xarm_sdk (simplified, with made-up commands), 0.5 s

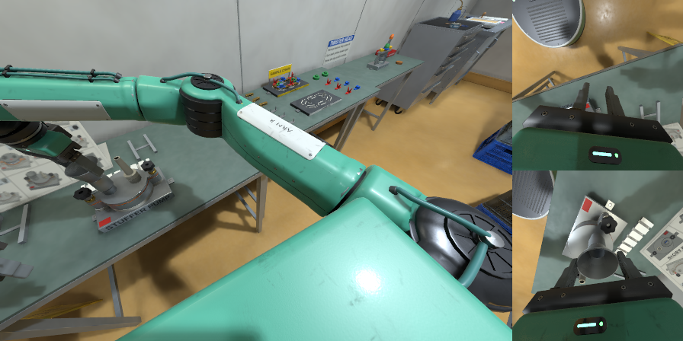R 590 223 188, 11 -10 -99, 67 75 0, 73. L 389 340 161, 0 0 -100, 36 93 0, 32. Base. Camera 123 -33 526, 56 -31 -77, -48 -88 0
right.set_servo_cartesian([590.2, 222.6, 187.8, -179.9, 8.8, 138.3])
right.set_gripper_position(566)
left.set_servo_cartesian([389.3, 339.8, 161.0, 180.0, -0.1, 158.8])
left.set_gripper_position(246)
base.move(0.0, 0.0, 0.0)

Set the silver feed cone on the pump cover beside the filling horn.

right.set_servo_cartesian([589.2, 222.3, 179.0, -180.2, 9.0, 138.2])
right.set_gripper_position(489)
left.set_servo_cartesian([389.1, 339.7, 161.1, 179.9, -0.1, 158.8])
base.move(-0.1, 0.0, 0.0)
